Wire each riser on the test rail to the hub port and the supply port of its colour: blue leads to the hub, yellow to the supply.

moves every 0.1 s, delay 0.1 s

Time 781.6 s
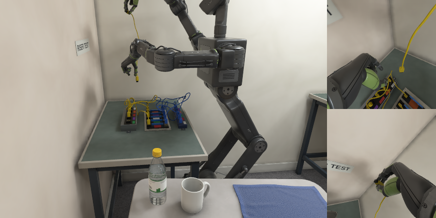C520 R448478597456587523423450540007t515534624i523556625m506556625r490543556l478542551e524470641 L449569586513594532593499464017t515475624i515431625m506456574r490460566l479461559e502534494

L502498498
R502499497
hold
hold
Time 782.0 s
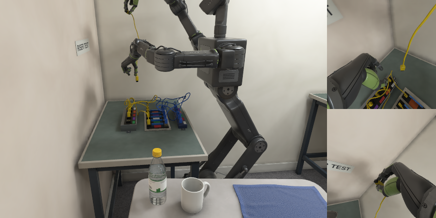C520 R449478596456587523423450540007t515534624i523556625m506556625r490543556l478542551e524470640 L449569586513594532593499464017t515475624i515431625m506456574r490460566l479461559e502534494

hold
hold
hold
Rt502516495m500492497
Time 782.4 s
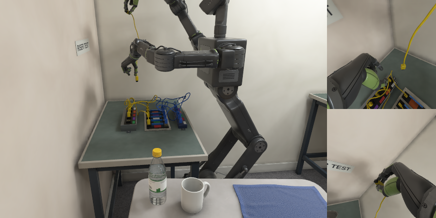C520 R449478596456587523423450540007t515534624i523556625m506556625r490543556l478542551e524470640 L449569586513594532593499464017t515475624i515431625m506456574r490460566l479461559e502534494

hold
hold
hold
hold
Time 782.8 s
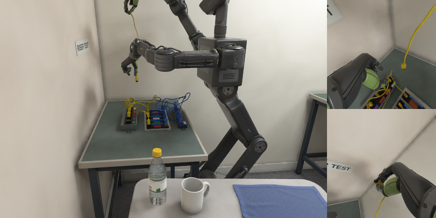C520 R449478596456587523423450540007t516534624i523557625m507556626r490543556l478542551e524470640 L449569586513594532593499464017t515475624i515431625m506456574r490460566l479461559e502534494

hold
hold
hold
L501499498
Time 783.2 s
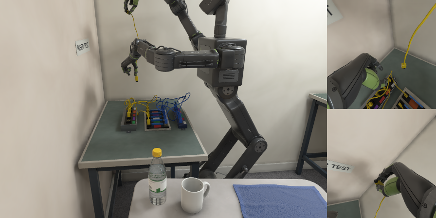C520 R449478596456587523423450540007t516534624i523557625m507556626r490543556l478542551e524470640 L449569586513594532593499464017t515475624i515431625m506456574r490460566l479461559e502534494

hold
hold
hold
hold
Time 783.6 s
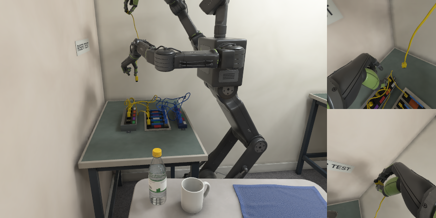C520 R449478596456587523423450540007t516534624i523557625m507556626r490543556l478542551e524470640 L449569586513594532593499464017t515475624i515431625m506456574r490460566l479461559e502534494

hold
Ri499493498m499492496
hold
hold
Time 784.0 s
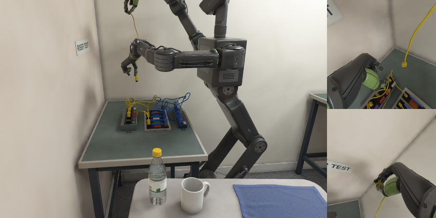C520 R449478596456587523423450540007t516534624i524557626m507556626r490543556l478542551e524470640 L449569586513594532593499464017t515475624i515431625m506456574r490460566l479461559e502534494

hold
hold
hold
hold
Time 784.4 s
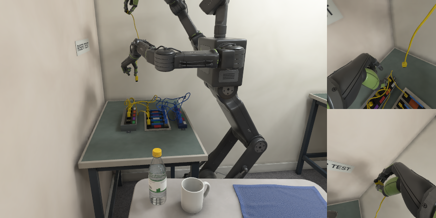C520 R449478596456587523423450540007t516534624i524557626m507556626r490543556l478542551e524470640 L449569586513594532593499464017t515475624i515431625m506456574r490460566l479461559e502534494

hold
hold
hold
L502506505500506501500
L503513511500512502500
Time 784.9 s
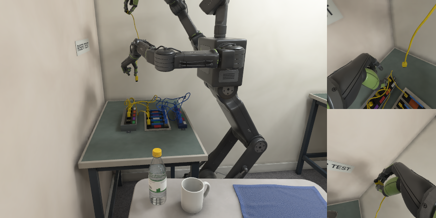C520 R449478596456587523423450540007t516534624i524557626m507556626r490543556l478542551e524470640 L449570586513594531592500461017t515475624i515431625m506456574r490460566l479461559e502535494

L504515516501515502500
L504513518501516502500
L505509517500514502500
L506504516500512502500e499498514
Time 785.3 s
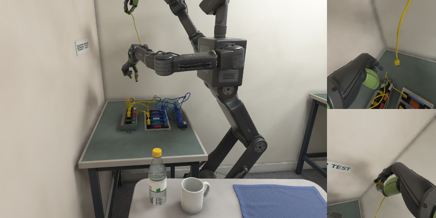C520 R448478596456587523423450540007t516534624i524557626m507556626r490543556l478542551e524470640 L451576594518594528581502442017t515475624i515431625m506456574r490460566l479461559e501541501

L507501514500508501500e499494512
L506499510500504501500e499493509
L505498506e500494504
Le500493501
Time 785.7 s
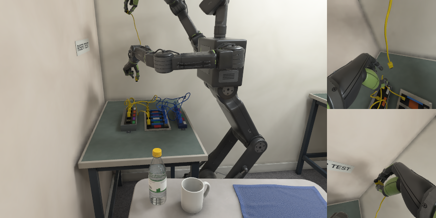C520 R449478596456587523424450540007t516534624i524557626m507556626r490543556l478542551e524470640 L453577599519595526576503435017t515475624i515431625m506456574r490460566l479461559e501538504

hold
L501499499
hold
hold
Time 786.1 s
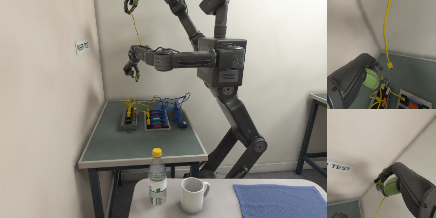C520 R449478596456587523423450540007t516534624i524557626m507556626r490543556l478542551e524470640 L453577599519595526576503435017t515475624i515431625m506456574r490460566l479461559e501536504

hold
L496499508
L491500518
L497501522
L506502519500500500500
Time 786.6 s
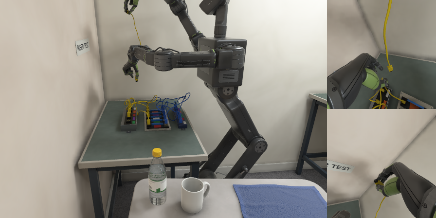C520 R449478596456587524423450540007t516534624i524557626m507556626r490543556l478542551e524470640 L450577604519595526576503435017t515475624i515431625m506456574r490460566l479461559e501537512

L510501513
Rt500516494 L509500507
L506499503
hold
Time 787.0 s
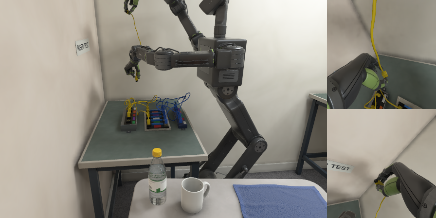C520 R449478596456587523424450540007t516535624i524557626m507556626r490543556l478542551e524470640 L453578609519595526576503435017t515475624i515431625m506456574r490460566l479461559e501537515

hold
Lt500496500i500503500
hold
hold
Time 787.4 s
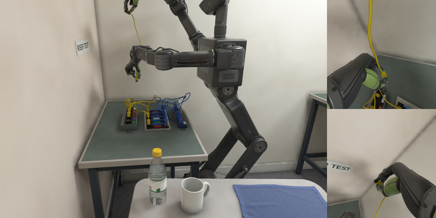C520 R448478596456587523423450540007t516535624i524557626m507556626r490543556l478542551e524470640 L453578610519595526576503435014t515473624i515432625m506456574r490460566l479461559e501537515

Lt500497500i500503500
hold
Lt500497500i500503500
Lt500497500i500503500
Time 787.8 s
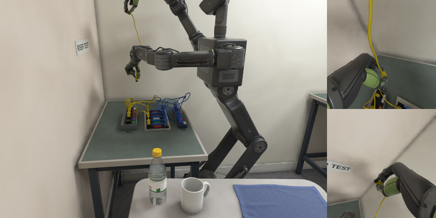C520 R449478596456587523423450540007t516535624i524557626m507556626r490543556l478542551e524470640 L453578610519595526576503435008t515469624i516436625m506456574r490460566l479461559e501537515

Li500503500
Lt500497500i500503500
Lt500497500i500504500
Lt500497500i500504500
Lt499497500i500504500
Lt500499500i500502500
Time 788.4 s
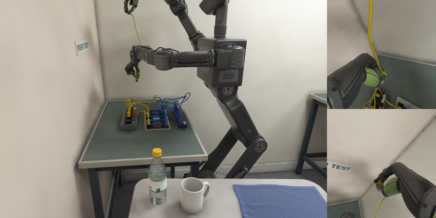C520 R449478596456587523423450540007t516535624i524557626m507556626r490543556l478542551e524470640 L453578610519595526576503435002t515465624i516440626m506456574r490460566l479461559e501537515

Lt501495498i501505498m500500499r500500499l500500499
Lt502490496i502509496m500500497r500500497l500500497
Rt500515495i499492497m499491495 Li502510496
Lt500490497m500500497r500500497l501500498
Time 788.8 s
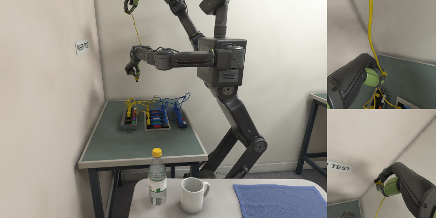C520 R449478596456587523423450540007t516535624i524557626m507556626r490543556l478542551e524470640 L453578610519595526576503435000t516464624i516442625m506456572r490460564l479460557e501537515

Lm500500497r500500497l501499498
Lt501490497m500500497r500500497l501499498
Lm500500497r500500497l500500498
Lm500500497r500500497l500500498
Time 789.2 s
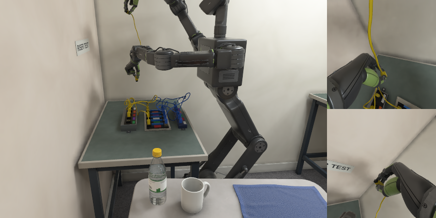C520 R449478596456587523423450540007t516534624i525557626m506556626r490543556l478542551e524470640 L453578610519595526576503435000t515464624i516442625m506456568r490460560l479460554e501537515

hold
R503501498 L502497497500501500500m500500497r500499498l500499498
R506511495502497498500 L504493487499503499500
R509523491504494495500 L506488473498505499500m500500497
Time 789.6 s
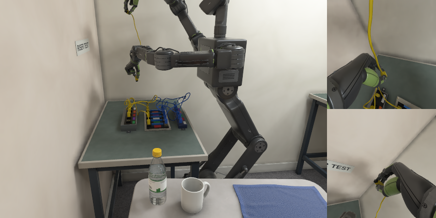C520 R449479596456587524423450540007t516534624i525557626m506556626r490543556l478542551e524470641 L454577609519595526575503434000t515464624i516442625m506456565r491460558l479459552e501537513

R513535486505491493500 L508485460497507499500m500499498r499499499l500499499e499489466
R515542483506490492500 L511485451497508499500e501487459
R516545482507489491500 L514488447497509499500e503494457
R516546483507489490500 L516493447497510499500i501509497r500498499e506500458
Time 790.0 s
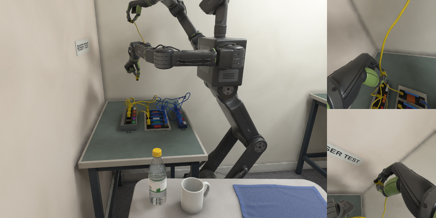C520 R454495590462589525414456525007t516534624i525557626m506556626r490543556l478542551e521473644 L457572591523595520568499427001t515464624i516442625m506455563r490459557l478458551e501533496

R516545483507489490500e491507499 L516496447497511498500
R516546484507489490500e489507496 L517500447497511498500
R516545483506489490500e487506494 L518502448498511499500
R516546483506490490500 L519507449499511498500
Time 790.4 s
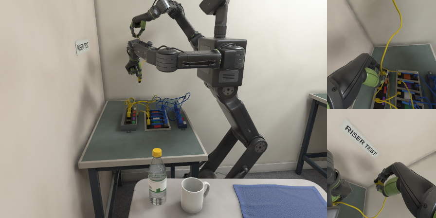C520 R460516583471591529406468506007t516534624i525556626m506556626r490543556l478542551e517476642 L464571569527596512556495418001t515464624i516442625m506455563r490457556l478458551e506535478

R516546483507489491500 L519510449499511498500
R516546483507489491500 L520514450500511499500
R516545483506489490500 L521519453500511499500
R516545483506489490500e483510482 L521524456501511498500
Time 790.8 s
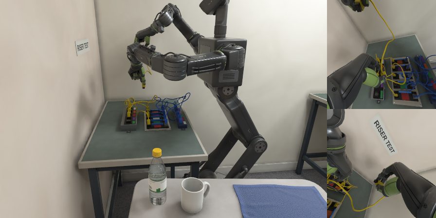C520 R467536576479591534402482488007t516534624i525556626m506556626r490543556l478542551e509481637 L472576547529595507542494410001t515464624i516442625m506455563r490457556l478458551e515541462

R515546484506489491500e483511479 L520529460501511499500
R515546484507490491500e481514478 L520536467501511499500
R514541486506491491500e483515479 L518543480502511499500
R512535488505491492500 L514548494503511499500
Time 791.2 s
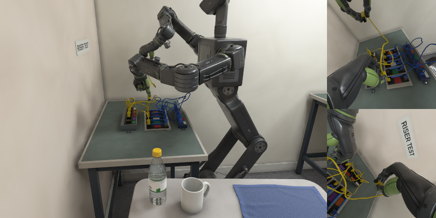C520 R473556569486590541404498472007t516534624i525556626m506556626r490543556l478542551e502486628 L481591531532595504527495404001t515464624i516442625m506455563r490457556l478458551e524550454

R509526492503493495500 L508547510503510499500e497524512
R507518495502496497500 L504544524503510500500e490522521
R504509498501498498500 L500535528502507500500
L497524526501503500500
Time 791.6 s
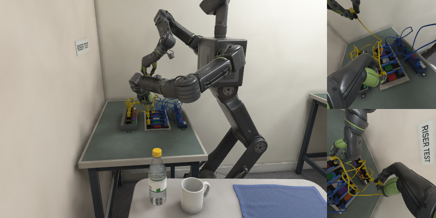C520 R477567565489589544407506464007t516534624i525556626m506556626r490543556l478542551e498489623 L484611536534594504512500401001t515464624i516442625m506455563r490457556l478458551e521560461

L493513524
L489506522t502491497
L486502521
L486500520
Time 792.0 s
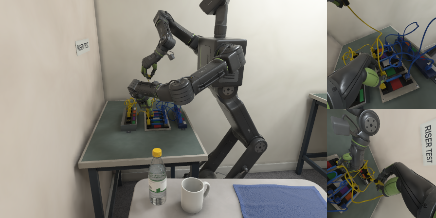C520 R477567565489589544407507463007t516534624i525556626m506556626r490543556l478542551e498489623 L480616546534594504511500401001t516464624i516442625m506455563r490457556l478458551e516563470

L491501514
L495502508
L499502503
L501501501
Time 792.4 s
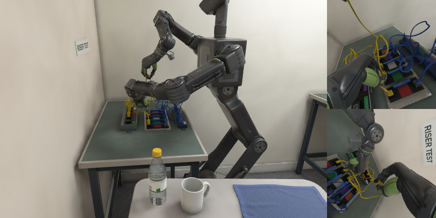C520 R477567566489589544407507463007t516534624i525556626m506556626r490543556l478542551e498489623 L476618551534594504511500401001t516464624i516442625m506455563r490457556l478458551e514564475

L501500500
Rt502516495m499492496
hold
hold
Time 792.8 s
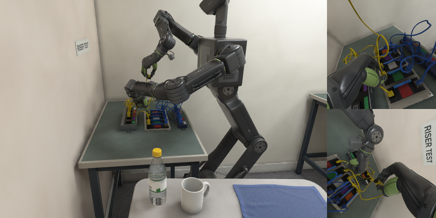C520 R477567565489589544407507463007t516534624i525556626m506556626r490543556l478542551e498489623 L476618551534594504511500401001t516464624i516442625m506455563r490457556l478458551e514564475

hold
hold
R501499502 L501499501
hold
hold
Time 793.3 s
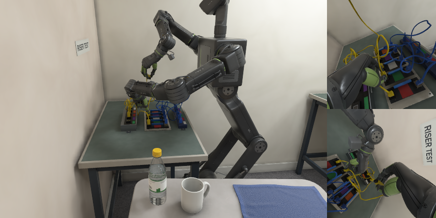C520 R477567566489589544407507463007t516534624i525557626m506556626r490543556l478542551e498489624 L476618551534594504511500401001t516464624i516442625m506455563r490457556l478458551e514564475

L501499501
hold
L501500500
L500506500503501501500
L500512499505501501500
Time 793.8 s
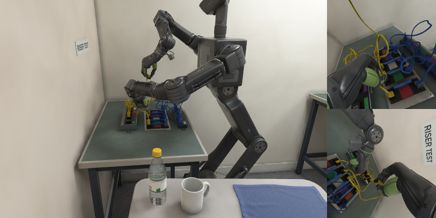C520 R477567566489589544407507463007t516534624i525557626m506556626r490543556l478542551e498489624 L475618552533594504511500401001t516464624i516442625m506455563r490457556l478458551e514565476

L500512499
L500508500
L501505501
L501505500
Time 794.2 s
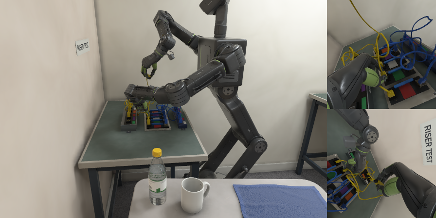C520 R477567566489589544407507463007t516534624i525557626m506556626r490543556l478542551e498489624 L475623552533594508510505401001t516464624i516442625m506455563r490457556l478458551e515568476

L501505500e500500501
L501505500e500500501
Le500501501
R500499500
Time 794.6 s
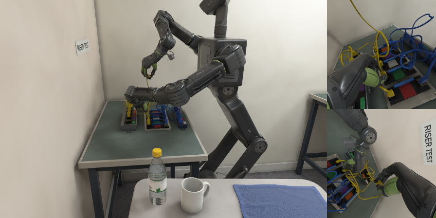C520 R477567566489589544407507463007t516534624i525557626m506556626r490543556l478542551e498489624 L475625552533594508510505401000t517464623i516442625m506455563r490457556l478458551e515568477

L501503500
hold
hold
hold
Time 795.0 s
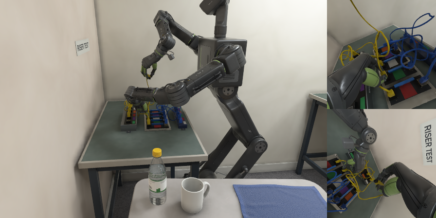C520 R476567566489589544407507463007t516534624i525557626m506556626r490543556l478542551e498490624 L475625552533594508510505401000t517464623i516442625m506455563r490457556l478458551e515568477

Lt500488497i502513496
Lt501480492i504521491m500501501r500500501l500501501
L503504499t501475489i504525488
L503506498i505526488
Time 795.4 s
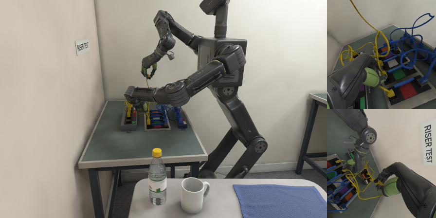C520 R477567566489589544407507463007t516534624i525557626m506556626r490543556l478542551e498490624 L475625552533594508510505401000t517463623i516442625m506455563r490457556l478459551e515568477

L503507498m500499500r500500499l500499499
L504508498
L504509498
L504510498
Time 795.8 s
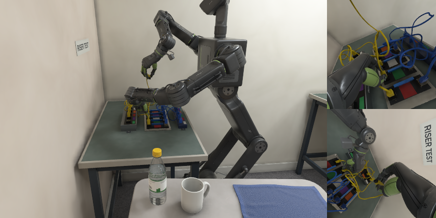C520 R477567566489589544407506463007t516534624i525557626m506556626r490543556l478542551e498490624 L475626551533594508510505401000t517462623i516442625m506455563r490457556l478458551e515569476

L503507498
hold
hold
L502502499
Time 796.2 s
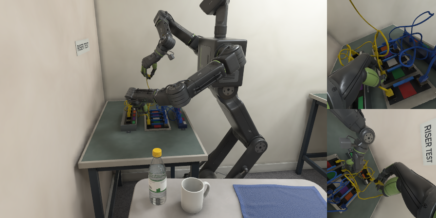C520 R477567566489589544407507463007t516534624i525557626m506556626r490543556l478542551e498490624 L475627551533594508510505401000t516462623i516442625m506455563r490457556l478458551e515569476

L501498500
L501498501
L501497501
hold
